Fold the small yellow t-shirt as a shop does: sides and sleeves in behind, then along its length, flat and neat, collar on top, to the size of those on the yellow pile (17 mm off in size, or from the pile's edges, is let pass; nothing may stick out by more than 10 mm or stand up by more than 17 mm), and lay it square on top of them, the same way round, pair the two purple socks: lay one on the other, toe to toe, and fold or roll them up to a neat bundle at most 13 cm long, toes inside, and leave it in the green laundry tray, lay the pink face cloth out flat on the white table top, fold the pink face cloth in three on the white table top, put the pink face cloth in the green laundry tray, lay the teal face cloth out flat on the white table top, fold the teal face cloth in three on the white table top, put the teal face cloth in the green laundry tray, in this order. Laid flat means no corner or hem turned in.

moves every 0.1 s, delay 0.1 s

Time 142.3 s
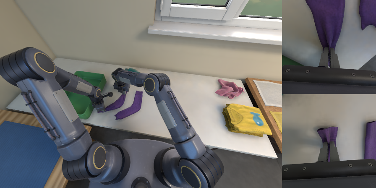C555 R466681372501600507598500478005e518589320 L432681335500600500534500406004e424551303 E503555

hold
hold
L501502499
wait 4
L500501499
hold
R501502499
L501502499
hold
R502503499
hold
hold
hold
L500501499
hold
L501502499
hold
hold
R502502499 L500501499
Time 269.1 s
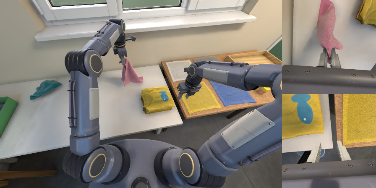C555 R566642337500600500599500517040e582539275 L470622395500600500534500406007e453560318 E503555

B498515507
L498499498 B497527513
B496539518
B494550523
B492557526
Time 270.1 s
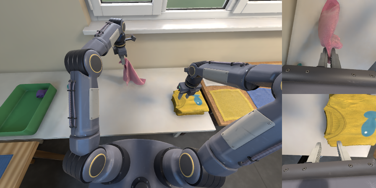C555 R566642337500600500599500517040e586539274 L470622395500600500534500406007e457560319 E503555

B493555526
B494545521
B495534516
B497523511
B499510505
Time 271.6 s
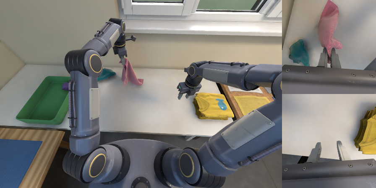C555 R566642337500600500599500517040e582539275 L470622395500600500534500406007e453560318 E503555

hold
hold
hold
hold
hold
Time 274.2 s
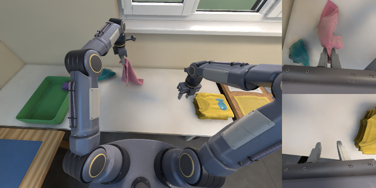C555 R566642337500600500599500517040e582539275 L470622395500600500534500406007e453560318 E503555

R496498501502497501503 L500495498500498500500
R494497501504495502500 L501492497500496500500
R493496502505493502500 L501490496501495499500
R491496503506492503500 L502488495501494499500
R489495505507491503500 L502487495500494499500
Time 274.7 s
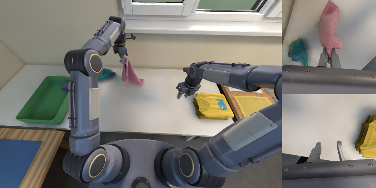C555 R564641338498600504597501523043e582538273 L470619394500600500539500408007e453559317 E503555

R488495505508490504500 L503487495500494499500
R487495505508490504503 L503487494501493500500
R488495505507490503500 L504487493501493500500
R488495505507490503500 L504487494500493499500
R487496505507490504500 L503488494500493499500
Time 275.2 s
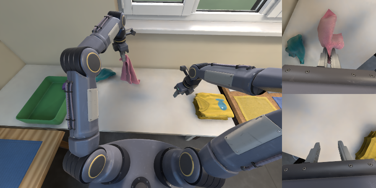C555 R558639341490598516592503540046e583537270 L472613392501600501549501413007e453556315 E503555

R487496505507491504500 L503489494500494499500
R488495505507491503500 L504489493500494500500
R487495505508490503504 L505490492500493500500
R487495506508490504500 L505490492501493499500
R487495506507491504505 L504490492501493499500
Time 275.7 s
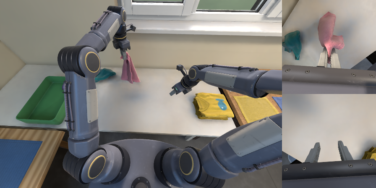C555 R551637345480595526583502556046e584537268 L474607389502600501559500419007e454553312 E503555

R486495506507491504500 L504491493501493499500
R486495506507491505500 L505492492500493499500
R487495506507491506500 L505492492500492499500
R486495506506492507500 L505492491501491500500
R486495506506492508500 L506492491501491500500
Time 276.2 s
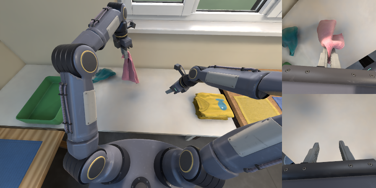C555 R545635348468589533572501569051e586538268 L477603386503600502569500428007e454550308 E503555

R486495507506492508500 L506492491501491499500
R486496507506492508500 L506493491501491499500
R485495507506492508503 L507493490501491500500
R485495507506492508500 L507493490501491500500
R484495507506492508500 L507493489501491499500
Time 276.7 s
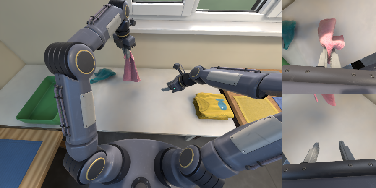C555 R537633352451579536561503579051e592543271 L480600381503600505580500440007e455546303 E503555

R484496507505492508500 L507494489500491499500
R484496507505492508500 L507494489500491499500
R484495507506493508500 L508495489501491499500
R484495507506493508500 L508494488501491499500
R486495507505493508500 L507495488501492500500
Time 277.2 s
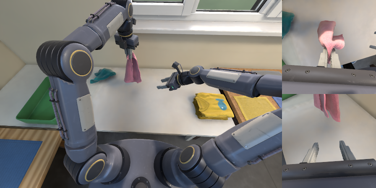C555 R529631356435568535549502587054e600551277 L484597376504600507589500454007e455542298 E503555

R487496506505494507500 L506496490500493500500
R490497504504495505500 L505497493500495500500
R492498502503497503500 L503498494500496500500
R496499501 L501499496
hold
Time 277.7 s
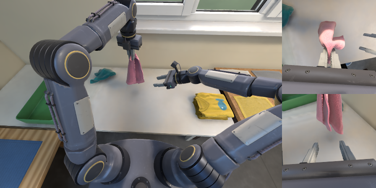C555 R524629360425558533540500592054e606559283 L488595372503600508593500465007e456540295 E503555

hold
hold
hold
R500499499500499500500 L499499499501500499500
hold
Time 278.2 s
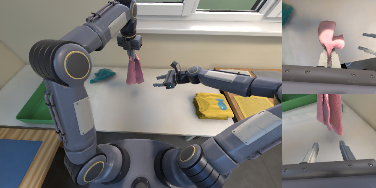C555 R523629360425557533540500592054e607560283 L488595372503600508594500465007e456540295 E503555

R499499499500500500500
hold
hold
hold
hold
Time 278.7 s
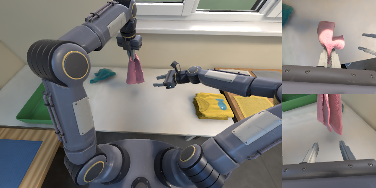C555 R523629360425557533540500592054e607560283 L488595372503600508594500465007e456540294 E503555

hold
hold
hold
hold
hold
R497500501500499500500
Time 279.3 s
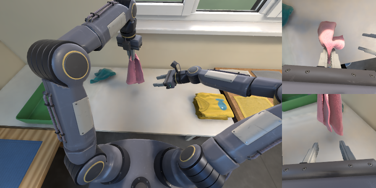C555 R523629360425557533540500592054e607560283 L488595372503600508594500465007e456540294 E503555

R494500503500498501500
R490501506500496501500
R487502508501495501497
R485504510501494501500
R483505510501493502500
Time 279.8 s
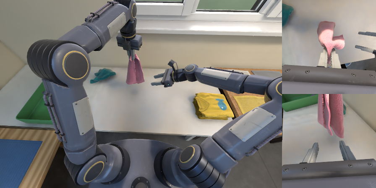C555 R519630363422556528534500594054e606563288 L488595372503600508594500465007e456540294 E503555

R482505509501493502500
R481505507501493502500
R481506506501493501495
R482507504500493501492
R482508503500494502500
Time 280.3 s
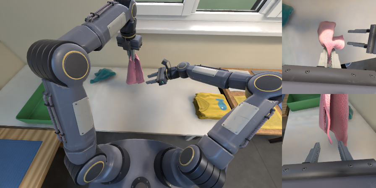C555 R510633368417553518521500598042e603571299 L488595372503600508594500465007e456540294 E503555

R482508502500495502500
R483508502501497502500
R485507500501497502500
R489506500
R492504500500498501497
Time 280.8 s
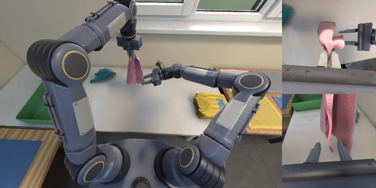C555 R502638369414550512514500599043e600578307 L488595372503600508594500465007e456540294 E503555

hold
R498500499
hold
R500499499500500500460
R500499499
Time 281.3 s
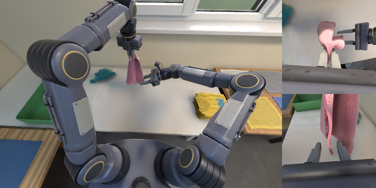C555 R500639369414550511513500599033e599580309 L488595372503600508594500465007e456540294 E503555

hold
hold
hold
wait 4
R502499500500500498500 L498500500500501500500
R504498501500501496500 L497500501
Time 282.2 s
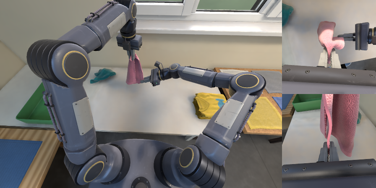C555 R500639369414550511513500599003e599580308 L488595372503600508594500465007e456540294 E503555

R506497502500501494500 L495500502500503500500
R508497503499501493500 L495501503501504500500
R510495504498501491500 L494502504501505500500
R511494505498502489500 L493502505501506500500
R511493506499502489500 L492502506501506499500
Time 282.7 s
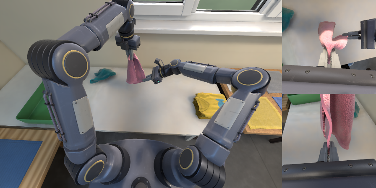C555 R504637371421560511514500599003e595573307 L485596374504600509591500459007e455540295 E503555

R511493506499501489500 L492503506501506499500
R512493506499501489500 L493503506501506500500
R512493505498501489500 L493504506501506500500
R511492505498502489500 L494504505501506499500
R511492505498502489500 L493505505501506499500
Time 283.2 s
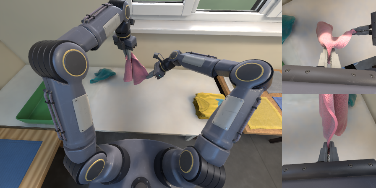C555 R511634375435575511517500599003e588563305 L482598378506599510586500449007e453541297 E503555

R510491506498502489500 L494505505501506499500
R510491506498501489500 L495505505501506500500
R510490506498501489500 L495506506501506500500
R509490505498502489500 L495506506501506499500
R509490505498502489500 L496507505501506499500
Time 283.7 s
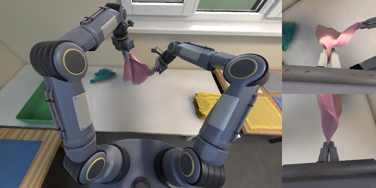C555 R516629378451587509519500598003e580558305 L479602381508599510580500440007e451543300 E503555

R508489505498501489500 L496507505501506499500
R508489506498501489500 L497508505501506500500
R508489506498502489500 L497508506501506500500
R508489505498502489500 L498508505501506499500
R506488505498502489500 L498508505501506499500
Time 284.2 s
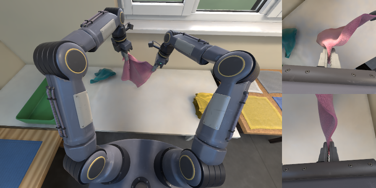C555 R521624381469595507522500597003e571556306 L477606385510599511573500431007e450545302 E503555

R505488506498501490500 L499508505501506499500
R506488506497501489500 L500509505501506499500
R506488506497502489500 L501509505501506499500
R505488505498502490500 L500508505501506500500
R504489505498501491500 L500507505501505500500
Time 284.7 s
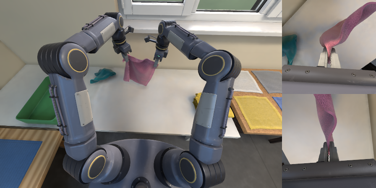C555 R524618385488599503525500597003e561557310 L477611388513599511565500424007e449547305 E503555

R503490504498501492500 L501507503501505499500
R502492503498501493500 L501506502500504499500
R502494501499501495500 L500503501
L500501500500501500500
hold
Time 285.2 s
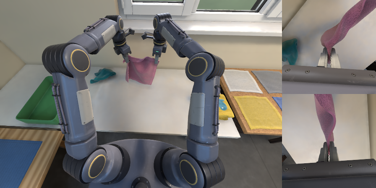C555 R525614387500600500526500596003e553561313 L477614390514598510560500420007e449550308 E503555

L500499499
hold
hold
hold
hold
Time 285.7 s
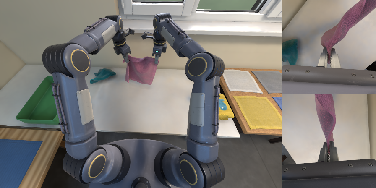C555 R525614387500600500526500596003e553561313 L477614390514598510560500420007e449550308 E503555

R501499499 L501500498
hold
hold
hold
hold
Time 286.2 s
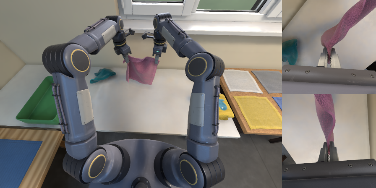C555 R525614387500600500526500596003e553561313 L478614390514598510560500420007e449550308 E503555

hold
hold
hold
L500499499500502501500
L500499499500503502500
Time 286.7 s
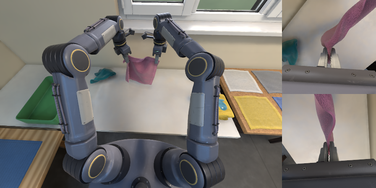C555 R525614387500600500526500596003e553561313 L478614390514598510560500420007e449550308 E503555

L500499499500505503500
R501499499500499501500 L499499499499507504500
R501498499 L499500499499509505500
L499500499499510505500
R500498498501499501500 L499499498499511505500
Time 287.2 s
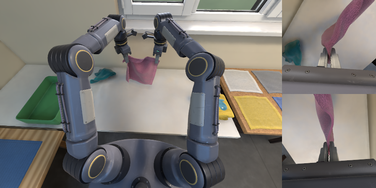C555 R526614387499600500525500597003e553561313 L477614390508599508550502413007e450551310 E503555

L499499498499511506500
R501498498500499501500 L499499498499510506500
R500499499500499501500 L499499499499510506500
R500499499 L498500499498511506500
R500498498500499501500 L499500499498511506500
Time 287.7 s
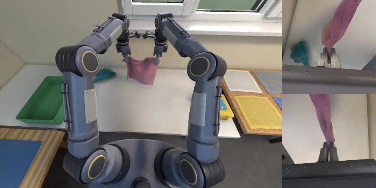C555 R526613387497600501524500597003e554560313 L476614390499600504532504405007e453553312 E503555

R501498498 L499500499499511506500
R501498499501499501500 L499499499499510505500
L498499499499510505500
R501498498500499501500 L498499499499510506500
R501498498500499501500 L498500499499511506500
